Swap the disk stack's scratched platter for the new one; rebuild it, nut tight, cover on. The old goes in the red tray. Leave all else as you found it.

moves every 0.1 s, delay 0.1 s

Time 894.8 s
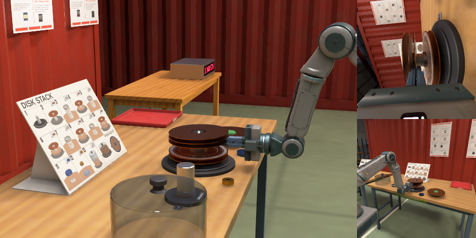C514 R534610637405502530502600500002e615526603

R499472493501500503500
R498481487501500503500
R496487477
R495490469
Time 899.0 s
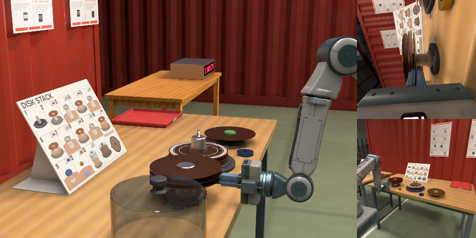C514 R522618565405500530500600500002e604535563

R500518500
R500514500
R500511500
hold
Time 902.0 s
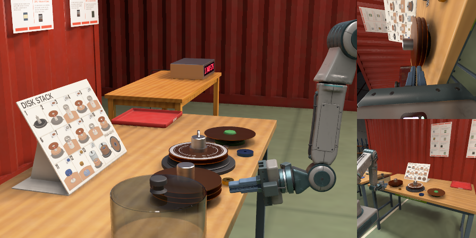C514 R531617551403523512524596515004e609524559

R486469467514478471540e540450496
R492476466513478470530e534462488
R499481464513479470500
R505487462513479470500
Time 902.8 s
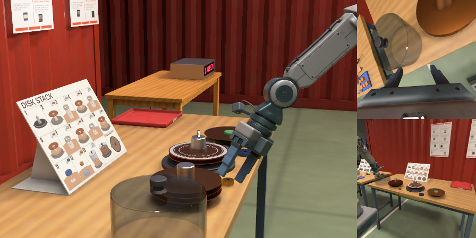C514 R530601521454588487558541571074e631501543

R522501464514481471500
R521502470512483475500
R518502476509487480500
R511501487505493488500
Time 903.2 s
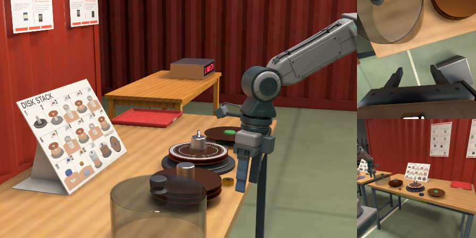C514 R539601507492600497545506589074e624512533

hold
hold
R500501501500500500500
R500501500
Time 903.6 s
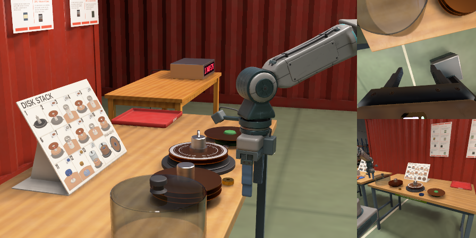C514 R540601505500600500542500591074e621518530

B502500494
B505500483
B509500468
R498501502 B512500455
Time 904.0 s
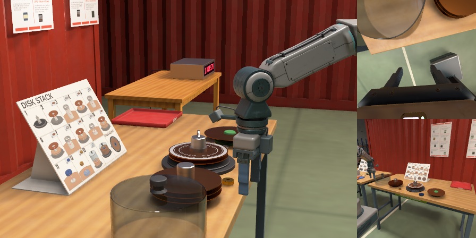C514 R538601509499600500545500590074e620518532

R499500502 B515499445
R500500502 B517499436
B520499429
R500500502 B522498423
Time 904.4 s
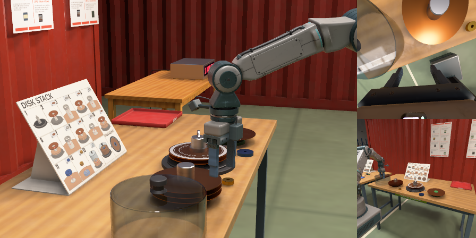C514 R525601539500600500558500581074e610518546

B523498419
B523498417
B522498419
B522498421
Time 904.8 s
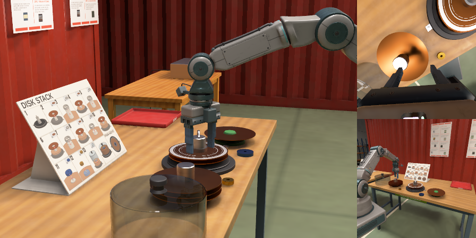C514 R515601584500600500575500566074e600518571

B521498426
B519499434
B516499443
R500499498 B513499452
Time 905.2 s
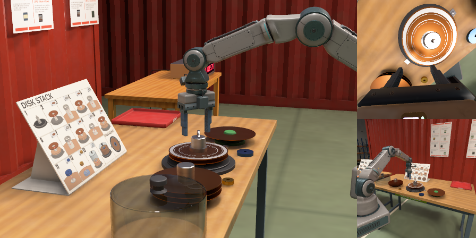C514 R514601625500600500587500549074e595518596

B511499462
R500500499 B507499475
B503499489
R500499497
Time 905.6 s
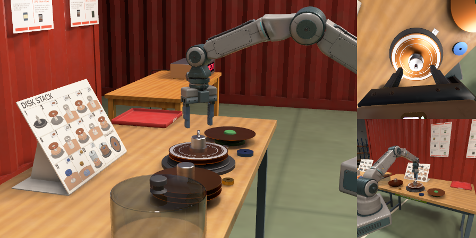C514 R517601644500600500592500540074e595518609

hold
hold
hold
hold
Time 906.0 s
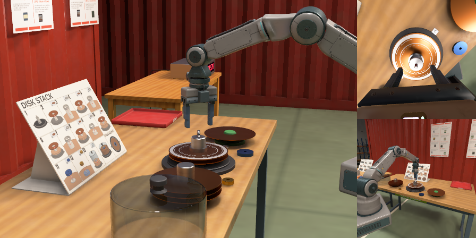C514 R517601643500600500592500540074e595518609

R500508498 B500500500
R500517497
R500525498
R500526499
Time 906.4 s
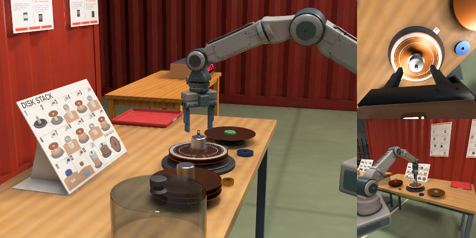C514 R517605642500600500592500540074e594519609

R501527500
R500527500
R500525501
R501522500
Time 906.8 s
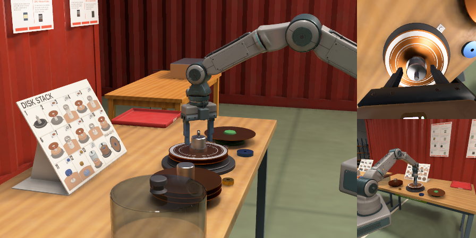C514 R517616642500600500592500540074e592523609

R501513500
hold
hold
R500499500500500500460
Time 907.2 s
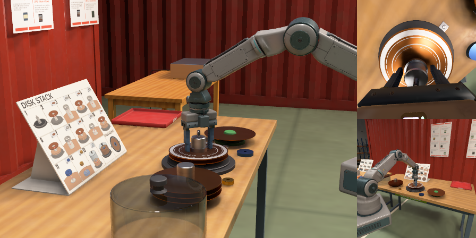C514 R517621642500600500592500540074e590525610

R500499500500500500460
R500500500500500500460
R500500501500500500490
R500500501500500500490
R500500500500500500490
hold
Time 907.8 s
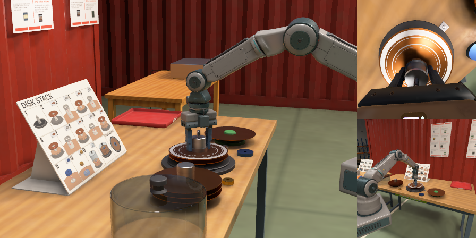C514 R517621642500600500592500540059e590525610

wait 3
R500487500
R500474500
R500464500
R501462501
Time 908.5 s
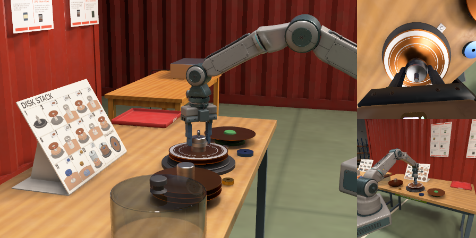C514 R517614642500600500592500540059e591523610

R502462503
R504464507500501500500
R509474518500503500500
R515485530500506500500
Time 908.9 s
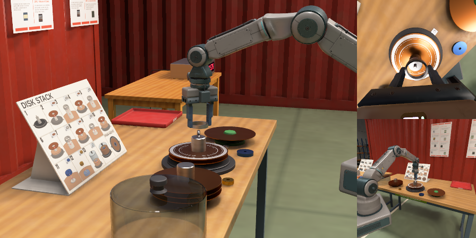C514 R518600644499600501592500539059e595517609

R521492543500508500500
R525494549500509500500
R527497552500509500500
R526500552500509500500
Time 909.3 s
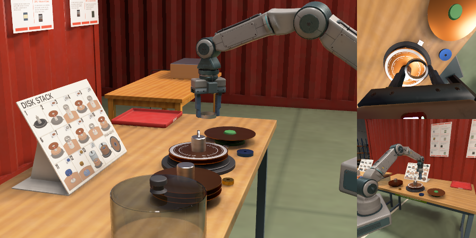C514 R527596661499600501596500529059e599514616

R526505552500509500500
R526510552500509500500
R526516551500509500500
R525519549500509500500
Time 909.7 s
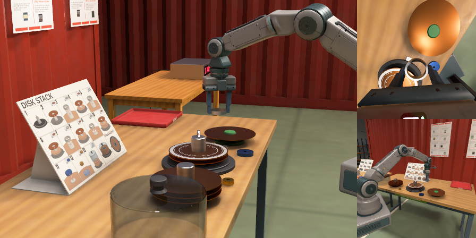C514 R538599683500600500599500516059e603516626

R524521548500508500500
R523523546500508500500
R520526539501507500500
R515529529501505500500
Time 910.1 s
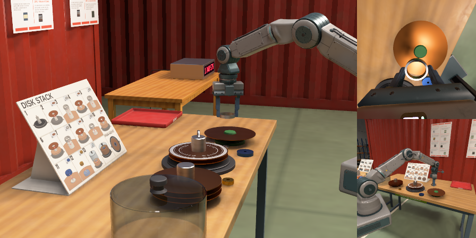C514 R548608702500600500600500504059e605523638

R508531516
R503530506500501500500
R500519501
R500507500
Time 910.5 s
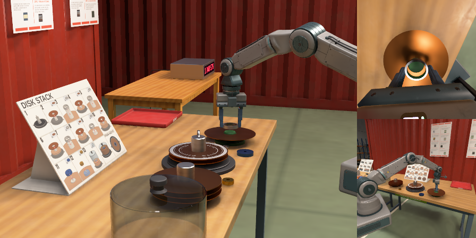C514 R551620708500600500600500501059e604531644

R500500500
hold
hold
R499503499
R499506499
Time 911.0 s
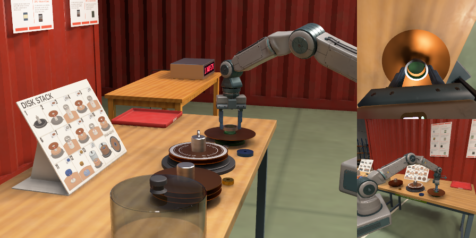C514 R551621708500600500600500501059e604532644

R499509499
R500508500
R501506500
hold
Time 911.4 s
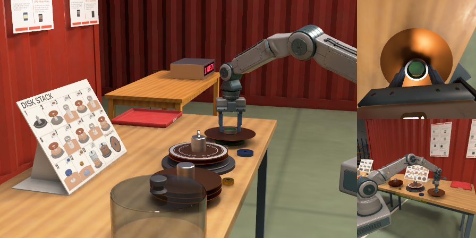C514 R551624707500600500600500501059e603533645

R500500500
hold
R500500500500500500513
hold
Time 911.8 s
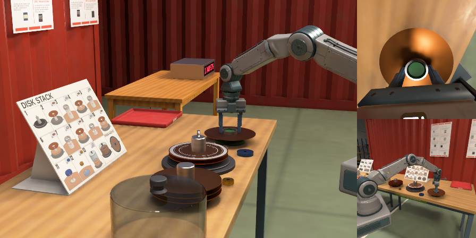C514 R551625708500600500600500501061e603533645

hold
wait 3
R500487499
R498475497501502502500
R494470490504508507500
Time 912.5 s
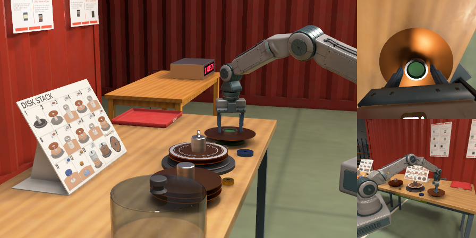C514 R551623707500600500600500501072e604533644

R490476482506515512500
R486481475509519515500
R484485473510522517460
R483487471510523519460
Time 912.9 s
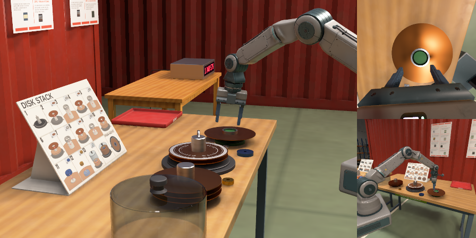C514 R547613701486599510598515484072e607518635

R484488471510523519460
R485489469511521520481
R487490466511519522500
R491494461511515524500
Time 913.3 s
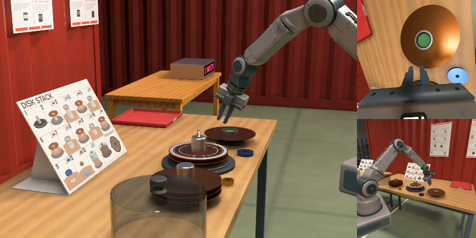C514 R540608689467589531580544459017e608505618

R496499458512511525500
R502505453513504526500e515490509
R506509450513497527500e507500519
R510512448512489527500e493514521
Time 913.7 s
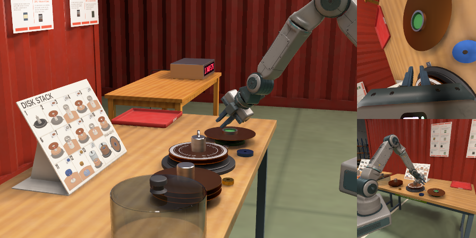C514 R538608672446567551552574458017e613498612

R512517446512484525500
R514520446512481524500
R516521448512481522500
R515519454511482520500
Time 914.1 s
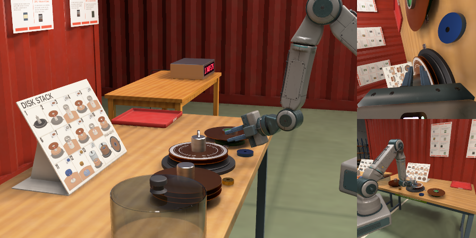C514 R543614650419534547528594481017e606508619

R510515462509485517500
R499511477506490512500
R488507491504494507500
R489503498
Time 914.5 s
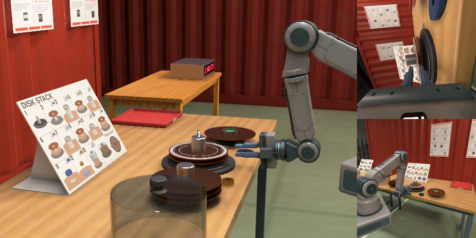C514 R546620634406509532508600496017e593528622

R495501501
hold
hold
R500500500
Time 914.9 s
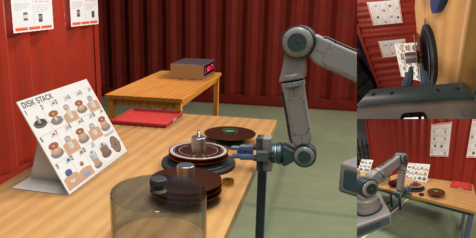C514 R543621634405506530505600498017e592530622

hold
R497500501501500500500e498500496
R492500503e498499494
R487500504e499499496
R485499504e501498500
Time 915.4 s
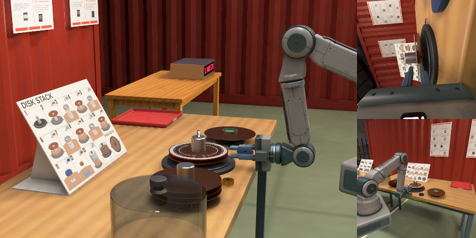C514 R542621635405505530505600499017e591530621

R485499505e501498500
R485500505
R488499503
hold
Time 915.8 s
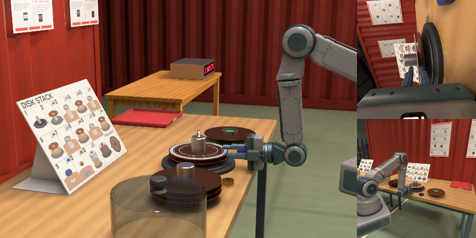C514 R536621637405505530505600499016e592530621

R498500501
R500500500500500500484
R500500500
hold
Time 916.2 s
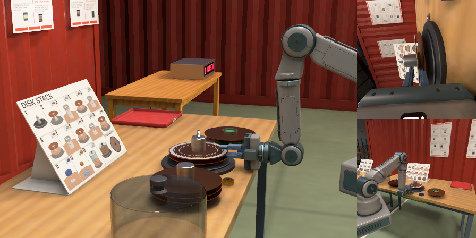C514 R534621637405505530505600499002e592530621

hold
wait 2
R500491500501499503500
R500481500502499506500
R501472500502500506500
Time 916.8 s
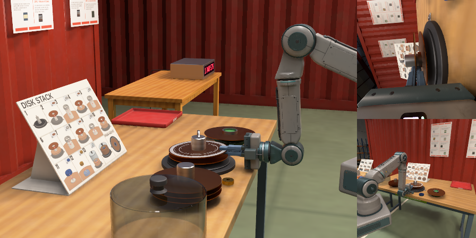C514 R534619637405503530503600500002e592529621

R501469500
R501464501
R502462503500501501500e520465492
R507471512500503501500e517472495
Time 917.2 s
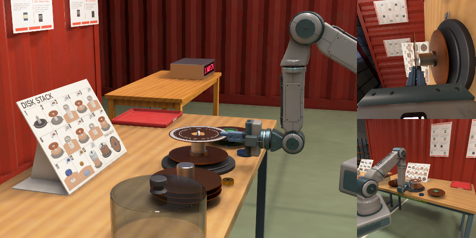C514 R534606637405500530500600501002e597520620

R512483524499506500500
R520493540499511499500
R527495551499514499500
R531496556499515499500
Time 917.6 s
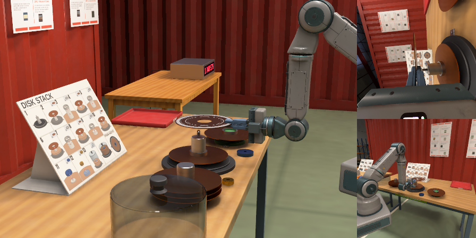C514 R541599649409501541501600500002e603511620

R531496557498515499500e514493515
R531496557499515499500
R531496556499515499500
R532496557499515499500
